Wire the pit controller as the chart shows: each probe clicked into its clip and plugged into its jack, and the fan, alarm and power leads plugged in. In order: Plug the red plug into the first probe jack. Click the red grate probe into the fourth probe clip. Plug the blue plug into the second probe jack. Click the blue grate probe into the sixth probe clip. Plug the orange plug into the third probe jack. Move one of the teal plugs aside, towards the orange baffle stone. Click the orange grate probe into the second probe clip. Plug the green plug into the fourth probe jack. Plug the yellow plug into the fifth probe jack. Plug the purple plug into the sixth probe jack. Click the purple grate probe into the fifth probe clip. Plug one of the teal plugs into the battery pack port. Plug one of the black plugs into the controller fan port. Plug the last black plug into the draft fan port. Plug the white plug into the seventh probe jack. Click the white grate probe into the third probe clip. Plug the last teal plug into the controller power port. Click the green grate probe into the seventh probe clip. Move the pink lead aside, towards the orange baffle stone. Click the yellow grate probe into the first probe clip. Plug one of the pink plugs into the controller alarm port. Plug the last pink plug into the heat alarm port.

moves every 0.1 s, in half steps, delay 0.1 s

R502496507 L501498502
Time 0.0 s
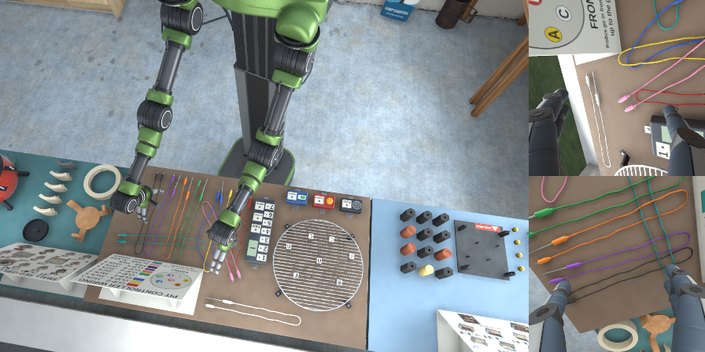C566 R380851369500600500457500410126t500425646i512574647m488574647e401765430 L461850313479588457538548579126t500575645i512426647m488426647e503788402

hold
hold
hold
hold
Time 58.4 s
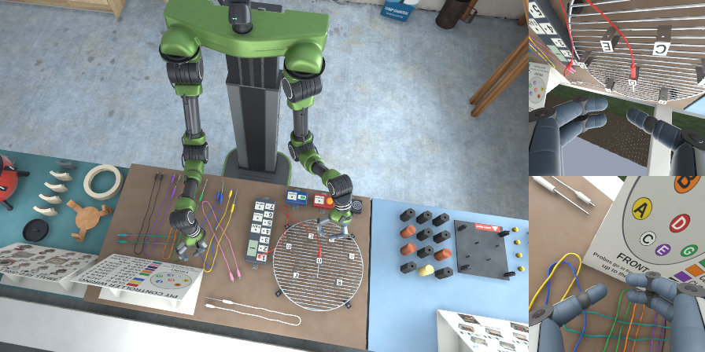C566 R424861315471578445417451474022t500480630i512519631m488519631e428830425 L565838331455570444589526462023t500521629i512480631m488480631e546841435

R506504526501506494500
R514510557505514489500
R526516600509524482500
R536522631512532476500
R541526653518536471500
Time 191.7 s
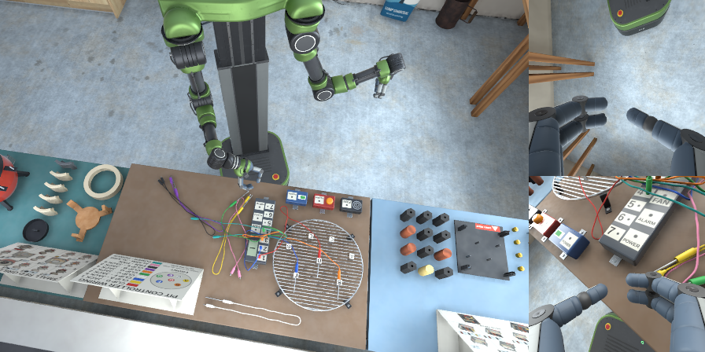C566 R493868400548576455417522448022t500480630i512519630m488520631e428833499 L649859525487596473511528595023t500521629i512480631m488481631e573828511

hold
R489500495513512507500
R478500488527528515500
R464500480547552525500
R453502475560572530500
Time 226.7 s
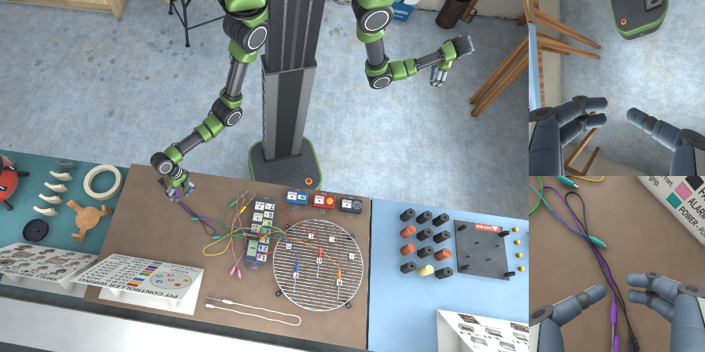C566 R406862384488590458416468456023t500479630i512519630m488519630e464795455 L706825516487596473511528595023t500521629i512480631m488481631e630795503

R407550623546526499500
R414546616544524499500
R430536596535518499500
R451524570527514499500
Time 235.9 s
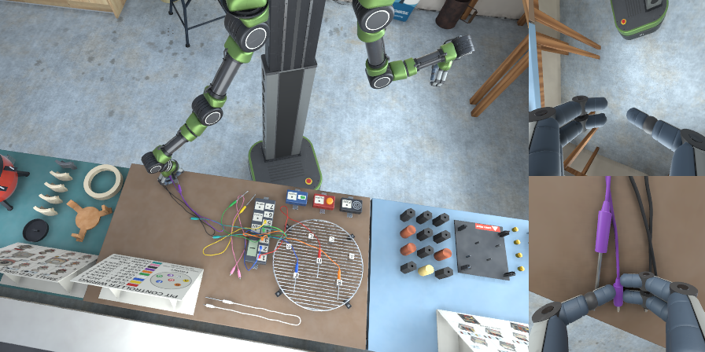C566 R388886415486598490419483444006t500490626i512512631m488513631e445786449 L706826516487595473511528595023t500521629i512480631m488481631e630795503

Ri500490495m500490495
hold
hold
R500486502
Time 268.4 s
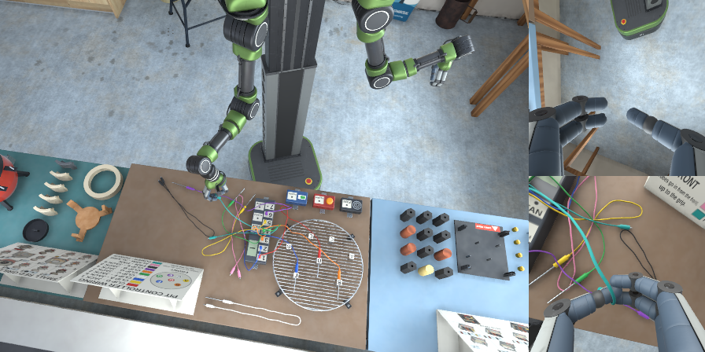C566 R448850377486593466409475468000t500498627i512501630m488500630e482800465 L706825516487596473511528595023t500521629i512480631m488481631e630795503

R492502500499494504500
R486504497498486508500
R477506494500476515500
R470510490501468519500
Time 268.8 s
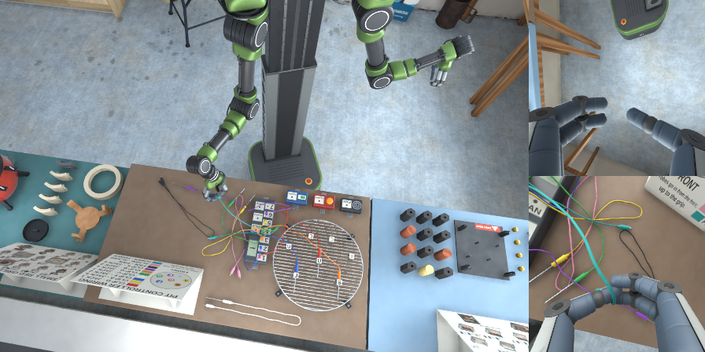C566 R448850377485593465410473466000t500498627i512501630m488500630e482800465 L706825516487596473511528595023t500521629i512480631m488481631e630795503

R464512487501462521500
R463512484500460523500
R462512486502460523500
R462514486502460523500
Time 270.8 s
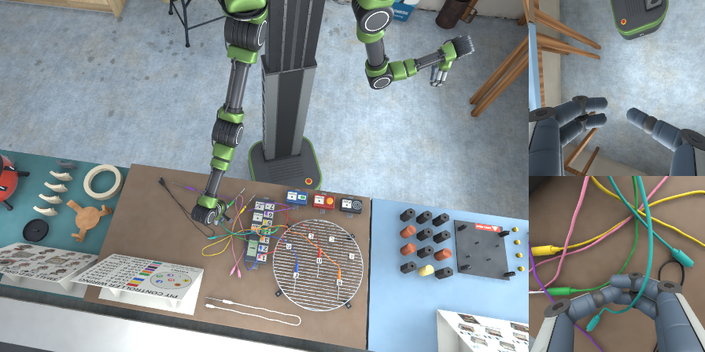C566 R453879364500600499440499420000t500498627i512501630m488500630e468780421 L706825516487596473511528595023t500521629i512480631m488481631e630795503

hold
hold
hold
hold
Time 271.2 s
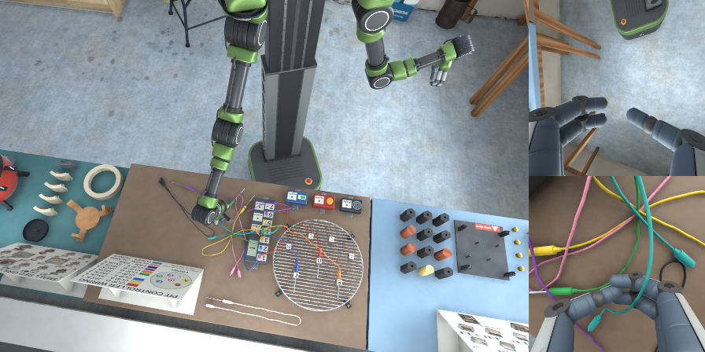C566 R453879364500600500440500420000t500498627i512501630m488500630e468780420 L706825516487596473511528595023t500521629i512480631m488481631e630795503

hold
hold
hold
R500498502
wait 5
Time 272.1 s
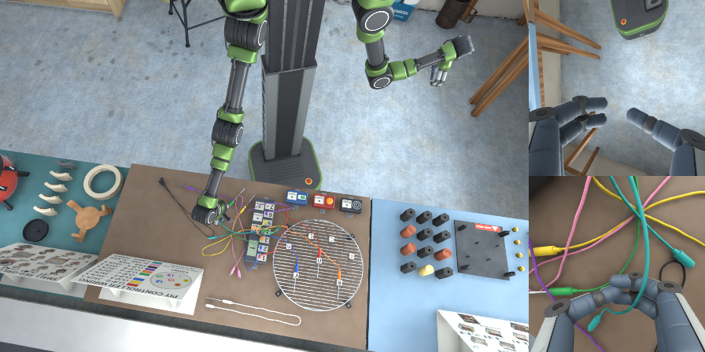C566 R453879364500600499440500420000t500498627i512501630m488500630e468780420 L706825516487596473511528595023t500521629i512480631m488481631e630795503

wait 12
R496498499498500500500
R495498497t500503498i500498498m500498498
R490496491496500501500t500485505i500515504m500515504
R488496489495500503500t500472507i500529505m500529505
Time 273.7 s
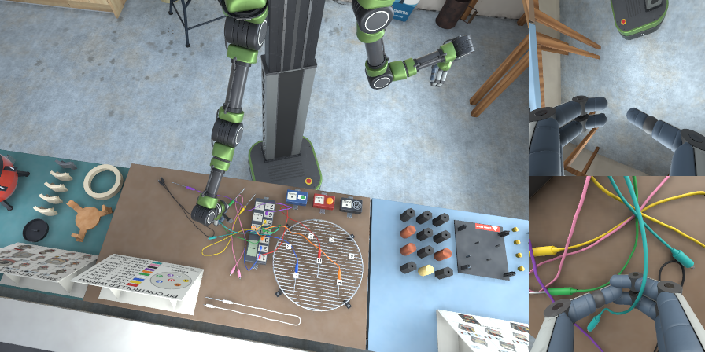C566 R453879364500600499440499420000t500497627i512501630m488500630e468780420 L706825516487596473511528595023t500521629i512480631m488481631e630795503

R485496486493500502500t500468506i500527505m500533504
R486496484493500502500i500523502m500525502
R486494484i500514501
R487492486496500501500i500508500
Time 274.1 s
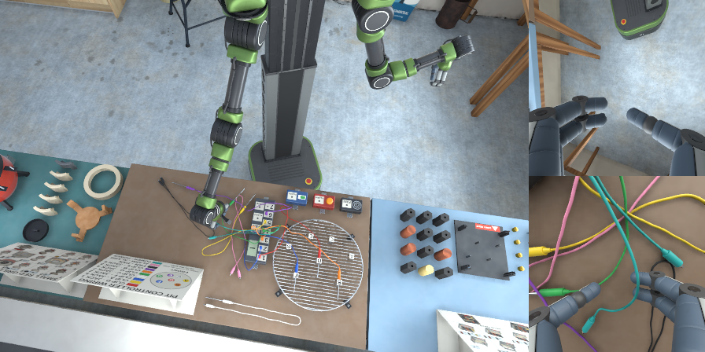C566 R451879361499600496440496420044t500468634i512528635m488531635e467779419 L706825516487596473511528595023t500521629i512480631m488481631e630795503

R488488489496500501500
R488484489
R490482489
R492482492
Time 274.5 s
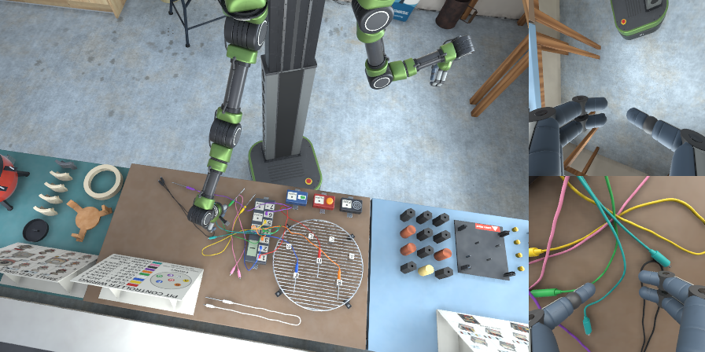C566 R449877359498600494440494420055t500464634i512535635m488536635e466778418 L706825516487596473511528595023t500521629i512480631m488481631e630795503

R493486494
R495488497
hold
R498496500
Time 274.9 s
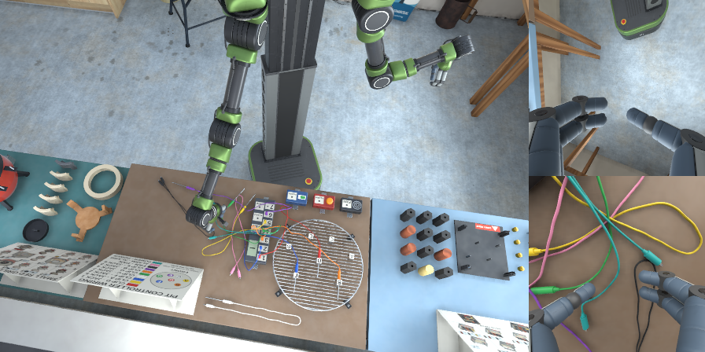C566 R448875357498600493440494420055t500464634i512536635m488536635e466777418 L706825516487596473511528595023t500521629i512480631m488481631e630795503

hold
hold
hold
R502486486496496499500 L481506487502506500500
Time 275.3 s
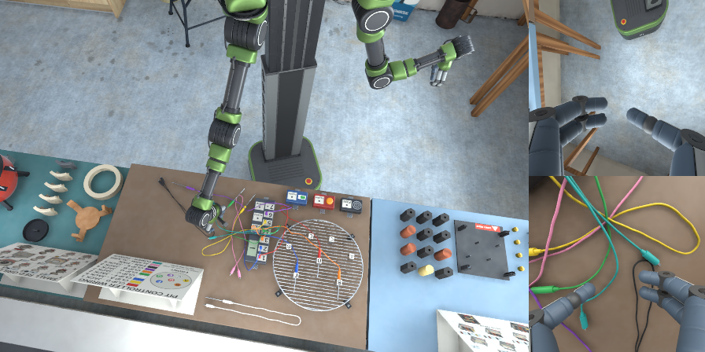C566 R448875357498600493440494420055t500464634i512536635m488536635e466777418 L706825516487596473511528595023t500521629i512480631m488481631e630795503

R504470468492490500500 L458516469504512501500
R507446442484478498500 L426528442505520503500
R511430426476466496500 L403534419505528503500
R513414417469454492500 L388540405505536505500
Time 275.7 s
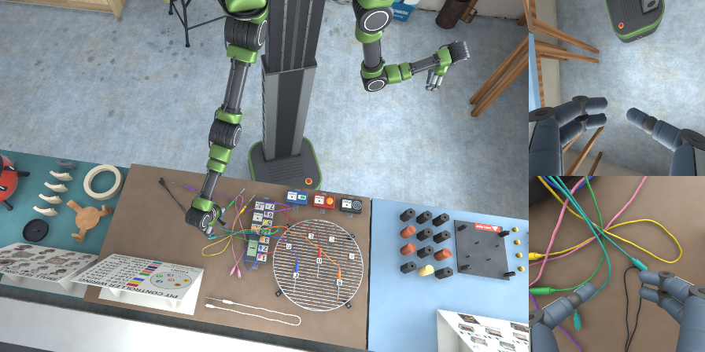C566 R449869351499599488446490417055t500464634i512536635m488536635e466777417 L699828510485596476517526595023t500521629i512480631m488481631e625797501

R515406419465444491500 L381540401502540507500
R518400428461434490500 L379542401502544509500
R521398443463430491500 L379542401500548508500
R518414461469438492500 L379542401499552510500
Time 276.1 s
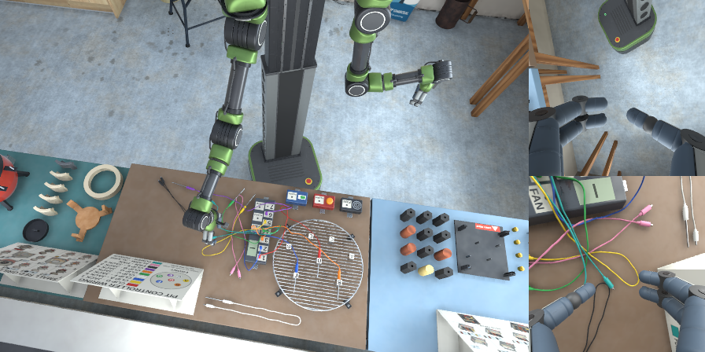C566 R451854337511595471473474407055t500464634i512536635m488536635e468777417 L680835493477596483537525589023t500521629i512480631m488481631e606800497

R514434477477452494500 L378540403499556510500
R509462490486470497500 L376540404499560510500
L374542406499564510500
L373542407499570510500
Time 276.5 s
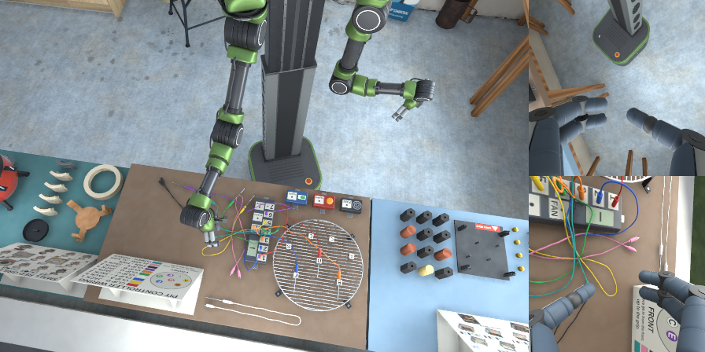C566 R454844333523590464496463407055t500464634i512536635m488536635e468778418 L660842477468595493562526574023t500521629i512480631m488481631e591801500

R501496502 L371542409498574510500
L370542411498578510500
L368542412498582510500
L369540417498584508500
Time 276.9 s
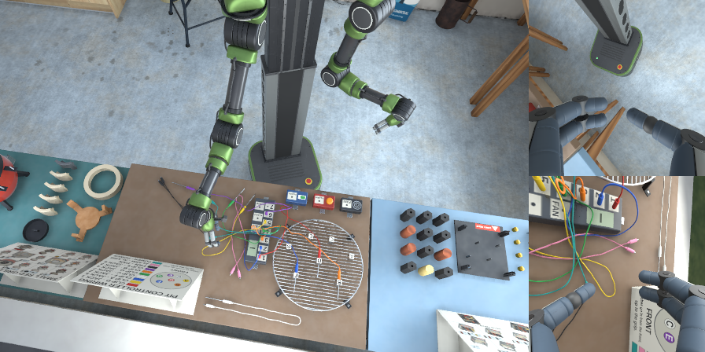C566 R454844333524590463498463407055t500464634i512536635m488536635e469779418 L639848462464593508585530543023t500521629i512480631m488481631e584799510

L375536423497582505500
L396528438495568503500
L423520455495550503500
L455512474
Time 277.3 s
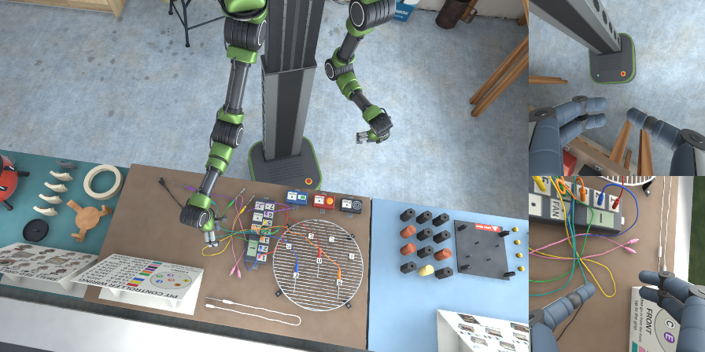C566 R454844333524590464498463407055t500464634i512536635m488536635e469779418 L621854450469592523595531503023t500521629i512480631m488481631e588799517

hold
L493502496498504501500
hold
hold
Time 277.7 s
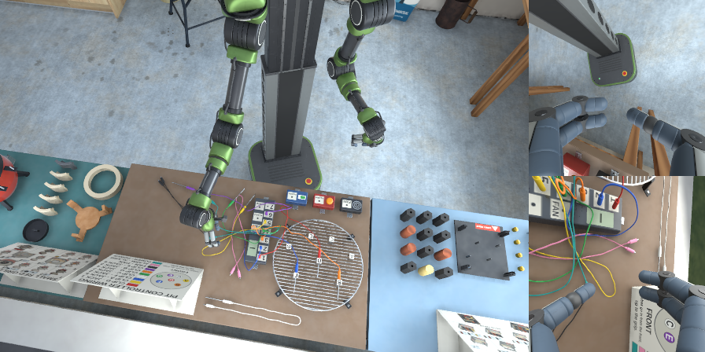C566 R454844333524590463497463407055t500464634i512536635m488536635e469779418 L617855448470592524595532495023t500521629i512480631m488481631e590799518

hold
L502498500
hold
R503496503 L506498501
hold
L506500501
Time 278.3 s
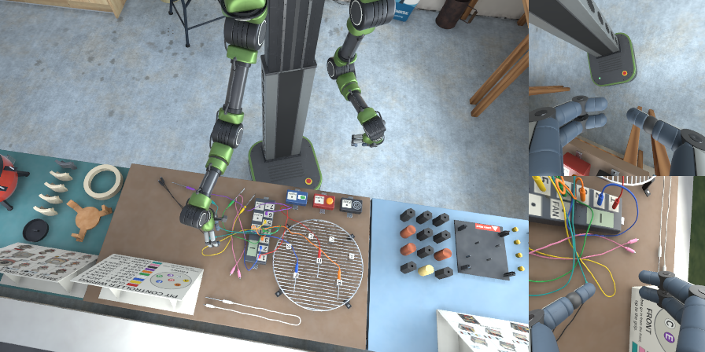C566 R454844333524590463497463407055t500464634i512536635m488536635e469779418 L617855448470592524595532494023t500521629i512480631m488481631e590799518

hold
hold
hold
hold
B501497494
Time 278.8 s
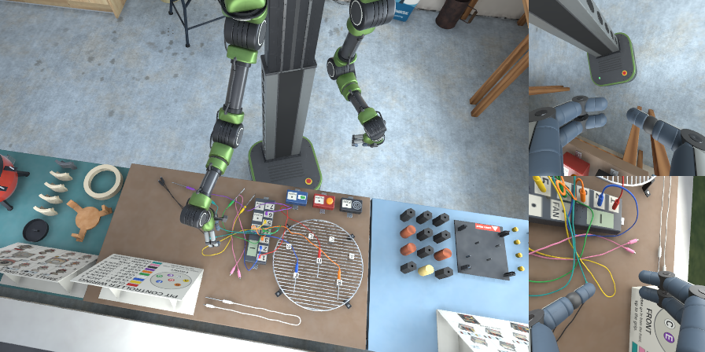C566 R454844333524590463497463407055t500464634i512536635m488536635e469779418 L617855448470592524595532494023t500521629i512480631m488481631e590799517

B503490483
B506480468
B509472455
B510465444
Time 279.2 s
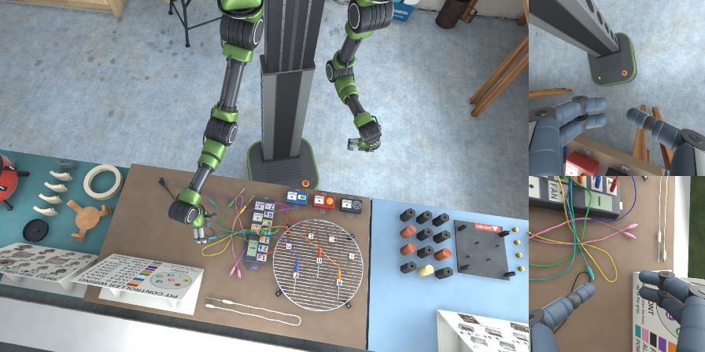C566 R439843337520590462491463408055t500464634i512536635m488536635e461779420 L609855440471592526594533488023t500521629i512480631m488481631e587799513

B511460436
B512456430
B512455427
B512456427
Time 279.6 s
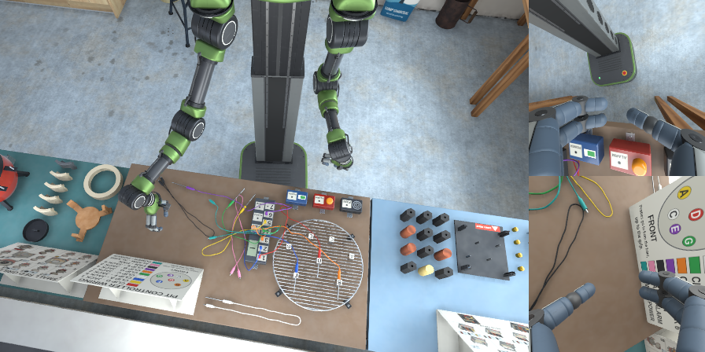C566 R389844351513590459473463411055t500464634i512536635m488536635e430779429 L576855419477592531590532470023t500521629i512480631m488481631e571799496

L503498505 B511458430
B510462437
B509467446
B507475458
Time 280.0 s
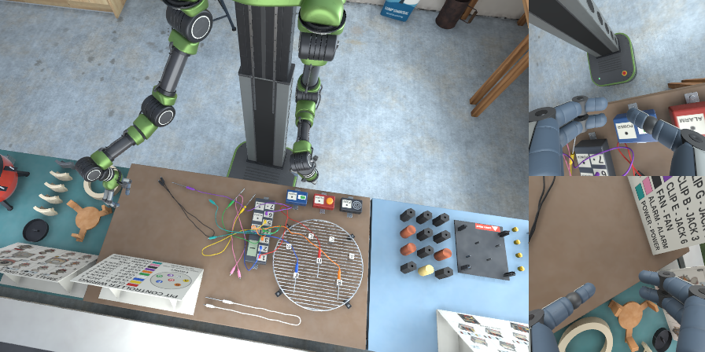C566 R344844377505590457456463418055t500464634i512536635m488536635e399779445 L541855406484592535582532452023t500521629i512480631m488481631e551799482

B505483471
B503492486
hold
hold
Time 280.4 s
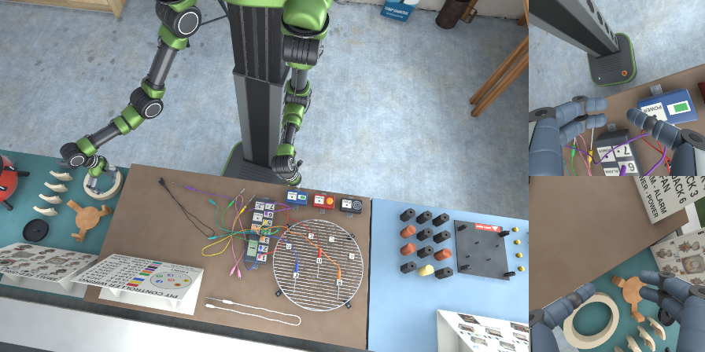C566 R329844389502590456450463422055t500464634i512536635m488536635e387779455 L528855403487592536578532446023t500521629i512480631m488481631e541799477

hold
hold
hold
hold
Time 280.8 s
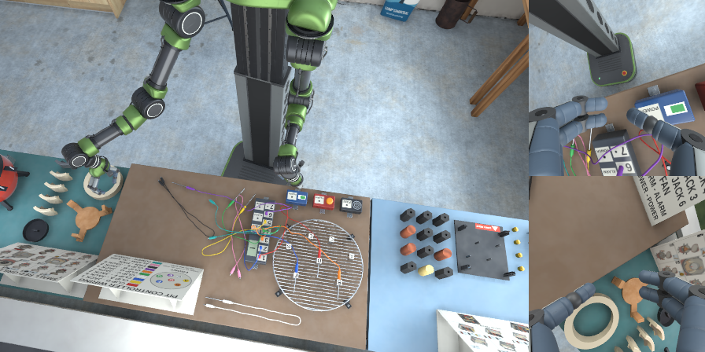C566 R331844388501590457450463422055t500464634i512536635m488536635e387779454 L530855403487592536578532446023t500521629i512480631m488481631e542799477

hold
hold
hold
L479506501498514501500
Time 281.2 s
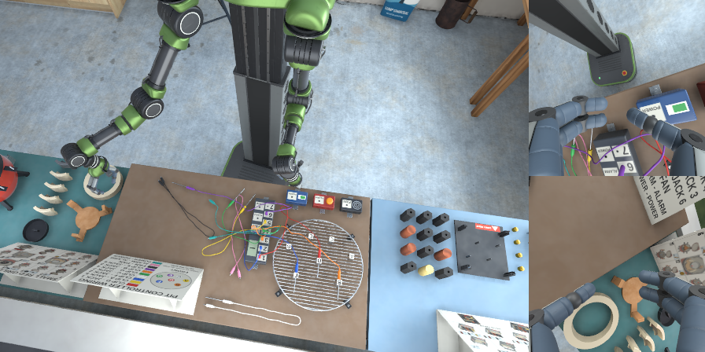C566 R330844388502590457450463422055t500464634i512536635m488536635e387779454 L529855403487592536578532446023t500521629i512480631m488481631e542799477

L447510499496530501500
L403518498493548502500
L370524498489562503500
L350530499488568505500
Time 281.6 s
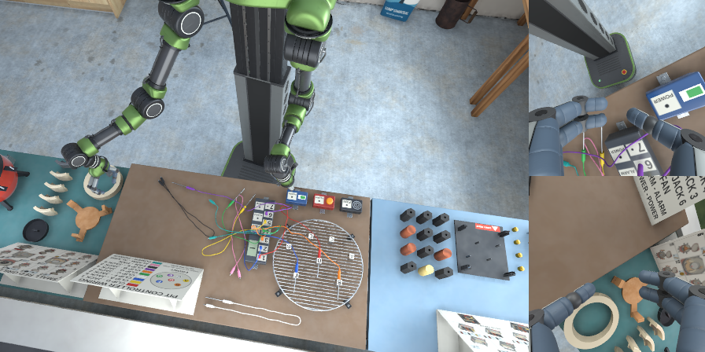C566 R330844388501590457450463422055t500464634i512536635m488536635e387779454 L520857402493593536568531433023t500521629i512480631m488481631e544799475

L341530498486568507500
L339530500485564509500
L338528502485560511500
L337528506487556511500
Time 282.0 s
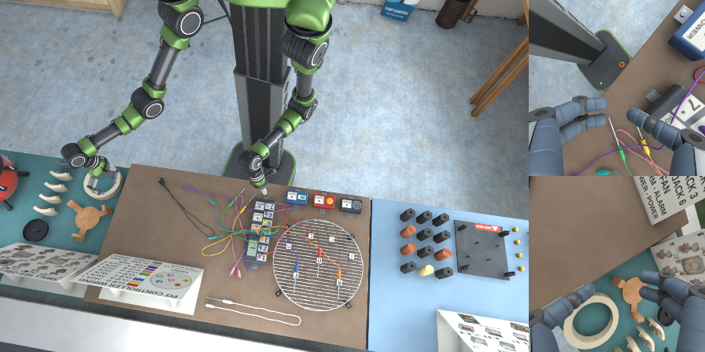C566 R330844388501590457450463422055t500464634i512536635m488536635e387779454 L498861401502595530541527413023t500521629i512480631m488481631e545800466

L337526506487552511500
L337526506487548511500
L337524506486544513500
L337524506487542511500
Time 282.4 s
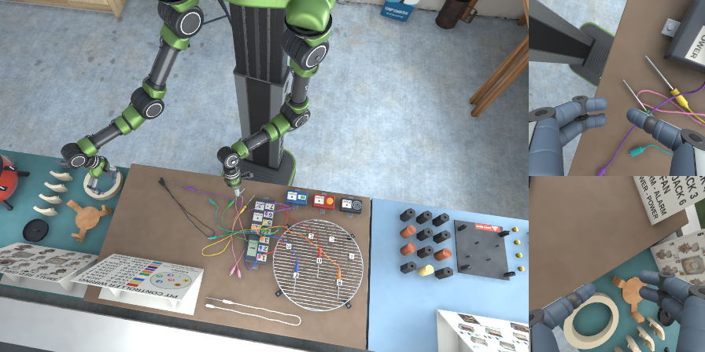C566 R330844388501590457450463422055t500464634i512536635m488536635e387779454 L469866401506598520509520402023t500521629i512480631m488481631e537801456

L337524506487540511500
L337524506487536509500
L339522506489534510500
L343518507489532510500
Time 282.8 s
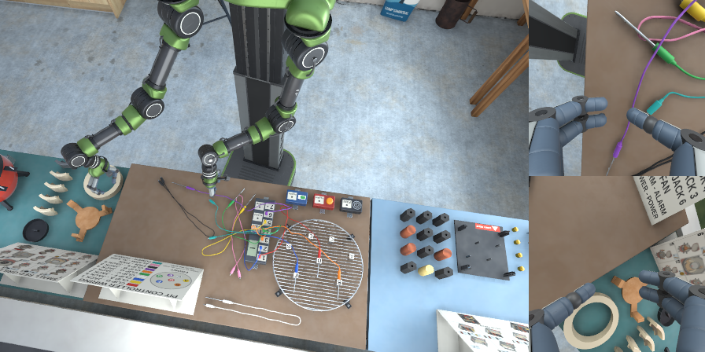C566 R330844388501590457450463422055t500464634i512536635m488536635e387779454 L442871401505599512487513402023t500521629i512480631m488481631e521799449

L352516505492530508500
L379512506494524507500
L412506504497518505500
L451502504
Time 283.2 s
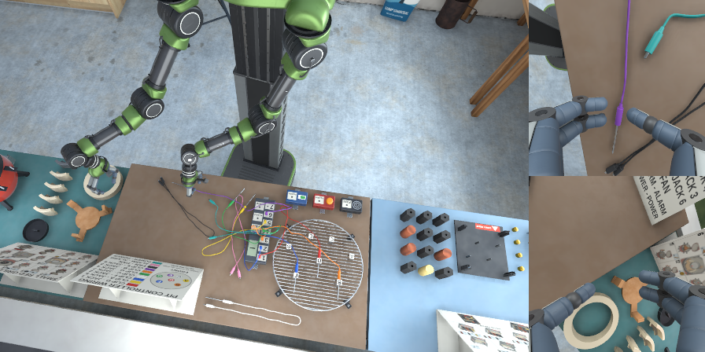C566 R330844388501590457450463422055t500464634i512536635m488536635e387779454 L419874402504600507471508405023t500521629i512480631m488481631e502793444

hold
L496498501
hold
hold
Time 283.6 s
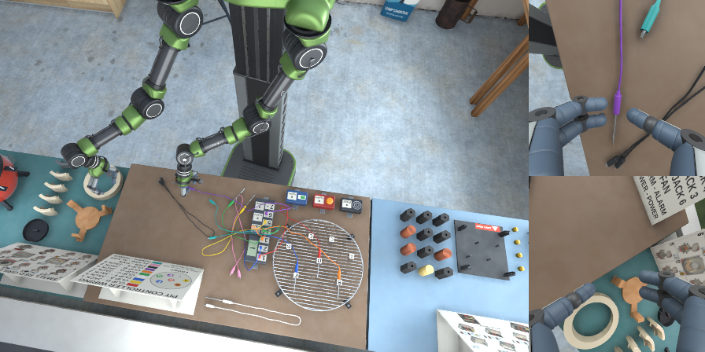C566 R330844388501590457450463422055t500464634i512536635m488536635e387779454 L415874402503600507468507406023t500521629i512480631m488481631e497791443

hold
hold
hold
L501500502
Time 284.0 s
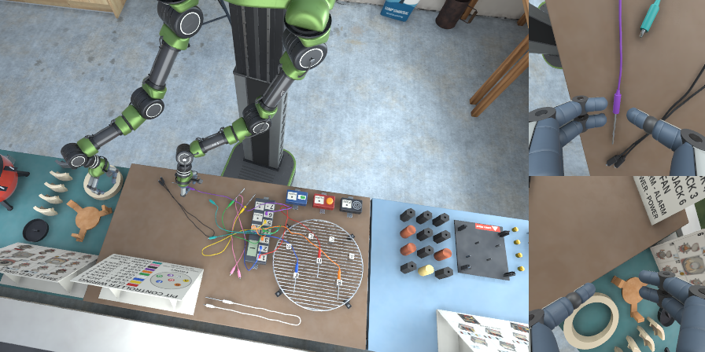C566 R330844388502590457450463422055t500464634i512536635m488536635e387779454 L415874402503600507468507406023t500521629i512480631m488481631e497791443

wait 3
L503504503
L503512503
L503524505500500502500
L503532505
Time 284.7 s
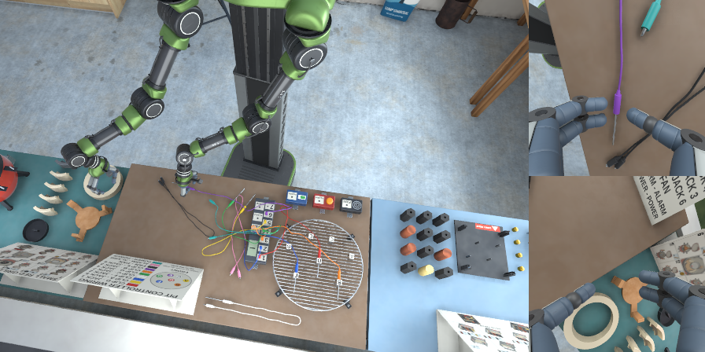C566 R330844388501590457450463422055t500464634i512536635m488536635e387779454 L415875402503600507468507406023t500521629i512480631m488481631e496790443

L503538505
L503538503
L501536502
L501530502
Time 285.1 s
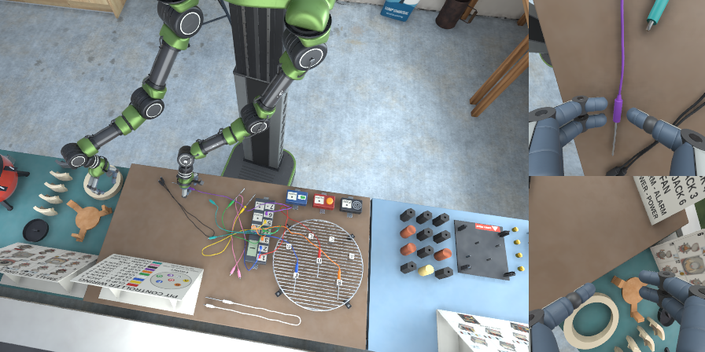C566 R330844388501590457450463422055t500464634i512536635m488536635e387779454 L415880403502600507468507406023t500521629i512480631m488481631e494789442

L503526503
L506520501
L506512501
hold
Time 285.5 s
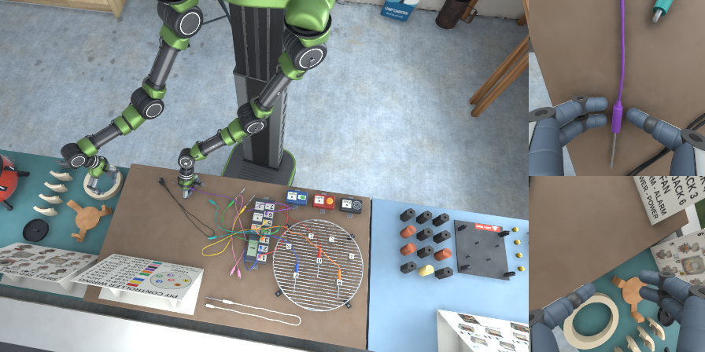C566 R330844388501590457450463422055t500464634i512536635m488536635e387779454 L414885403502600506468507406023t500520629i512480631m488481631e491787441

Lt500501502
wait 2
L507510504t500497502i500505500m500505500
L507514504
L509514506t500497502i500505500m500505500
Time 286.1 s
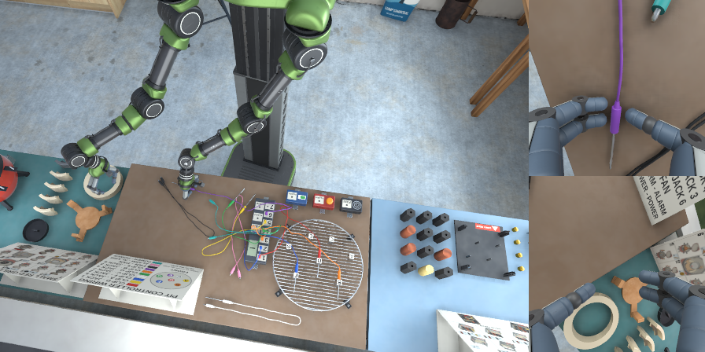C566 R330844388501590457450463422055t500464634i512536635m488536635e387779454 L414885402501600506468506406020t500518628i512481631m488481631e491787441

Lt500497502i500505500m500505500
Lt500497502i500505500m500505500
Li500505500m500505500
Lt500503502i500505500m500500499
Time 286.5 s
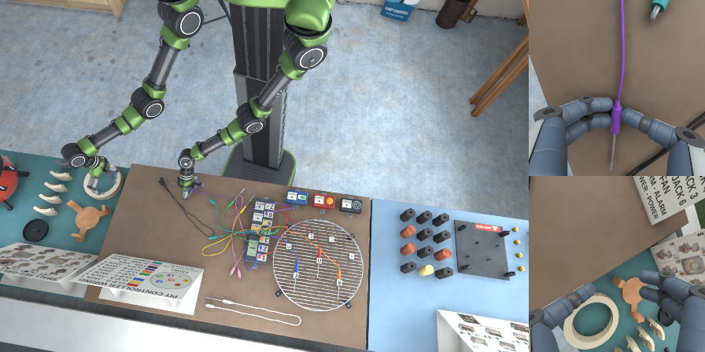C566 R330844388501590457450463422055t500464634i512536635m488536635e387779454 L414886402501600506468506406009t500513627i512487631m488487631e491787441

Lt500500501i500501499m500502499
Lt500495498i500504497m500505497
Lt500490495i500507495m500509495
Lt500489494i500508495m500509495
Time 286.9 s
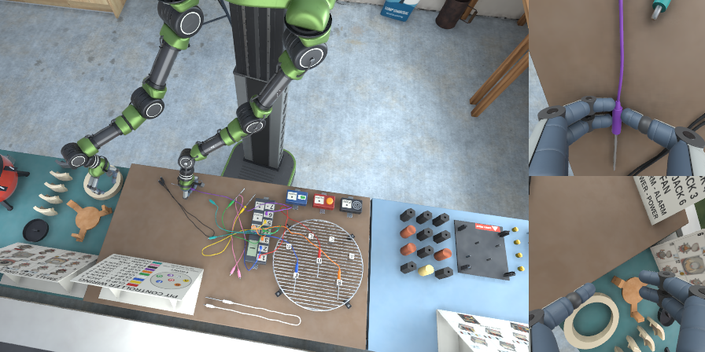C566 R330844388501590457450463422055t500464634i512536635m488536635e387779454 L414886402501600506468506406007t500513627i512489630m488488630e490787441

Lt500491496i500508496
Lm500509496
hold
L508494502
L506468501
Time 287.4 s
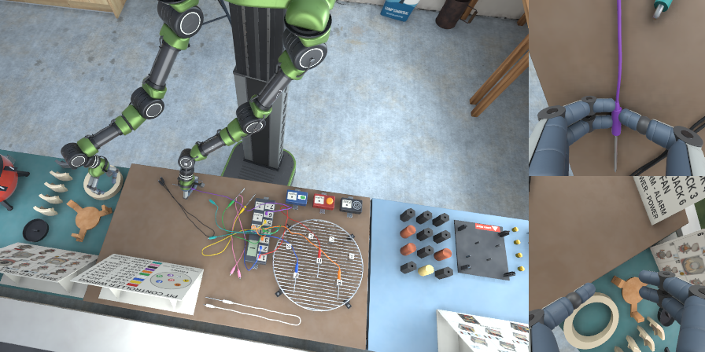C566 R330844388501590457450463422055t500464634i512536635m488536635e387779454 L414886403502600506468506406004t500511625i512490629m488489629e490787441

L522436495494500499500
L550404484483498496500
L587390475474496489500
L613386471467492485500
